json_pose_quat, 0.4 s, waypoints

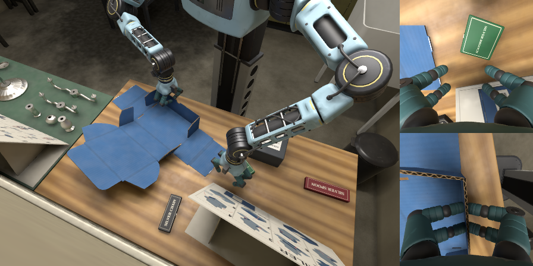R 283 -59 35, 1 0 -100, -100 1 -1, 0, tips 19 -8 106, 19 6 103, -19 7 104, -19 -6 103. L 365 348 35, 0 0 -100, 0 100 0, 58, tips 19 37 119, 19 -37 119, -19 -36 119, -19 36 119. Base. Camera 662 478 776, -40 -37 -84, -69 73 0
{"right": {"position": [0.283, -0.059, 0.035], "rotation": [0.003, -0.704, 0.710, -0.003], "gripper": 0.000, "thumb": [0.019, -0.008, 0.106], "index": [0.019, 0.006, 0.103], "middle": [-0.019, 0.007, 0.104], "ring": [-0.019, -0.006, 0.103]}, "left": {"position": [0.365, 0.348, 0.035], "rotation": [0.000, 0.002, 1.000, 0.000], "gripper": 0.058, "thumb": [0.019, 0.037, 0.119], "index": [0.019, -0.037, 0.119], "middle": [-0.019, -0.036, 0.119], "ring": [-0.019, 0.036, 0.119]}, "base": [0.000, 0.000, 0.000]}

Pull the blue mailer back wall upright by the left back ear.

{"right": {"position": [0.284, -0.062, 0.042], "rotation": [0.044, -0.702, 0.709, 0.048], "thumb": [0.019, -0.006, 0.105], "index": [0.019, -0.002, 0.096], "middle": [-0.019, -0.002, 0.096], "ring": [-0.019, 0.002, 0.096]}, "left": {"position": [0.359, 0.349, 0.033], "rotation": [0.000, -0.007, 1.000, -0.001], "thumb": [0.019, 0.036, 0.119], "index": [0.019, -0.038, 0.119]}}
